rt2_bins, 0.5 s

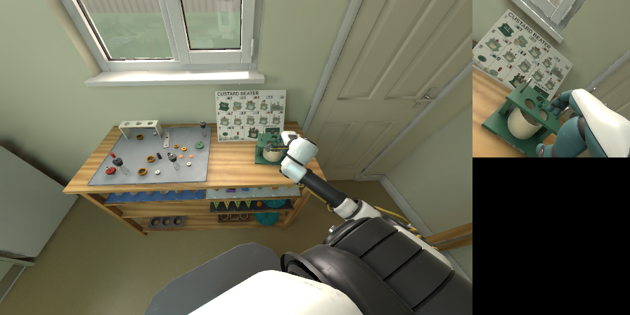R 441 -448 1033, 29 -17 -94, 82 -46 34, 58, tips 15 10 124, 24 83 125, 6 83 125, -10 40 66, -22 39 59. Base. Head -25 48. Camera 62 -39 1542, 61 -28 -74, -42 -91 0

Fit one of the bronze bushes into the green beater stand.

0 126 127 128 128 128 128 101 128 128 128 128 128 128 128 128 128 128 128 128 128 128 128 142 146 142 128 128
